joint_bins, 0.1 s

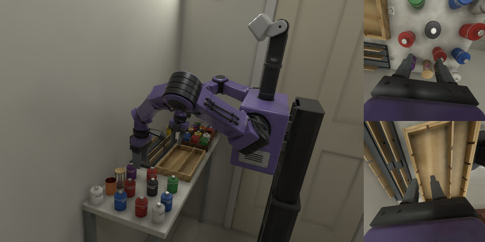R joints 97 36 75 112 -66 -92 13, 446 -82 101, 8 0 -100, -100 -2 -8, 32. L joints 134 35 32 107 -42 -66 62, 487 219 124, 0 0 -100, 0 100 0, 57. Torso joints 727. Base. Camera 38 1038 677, 31 -88 -36, -93 -36 9

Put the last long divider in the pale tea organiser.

124 126 131 113 123 130 116 86 128 128 128 128 128 128 128 155 129 128 128 128
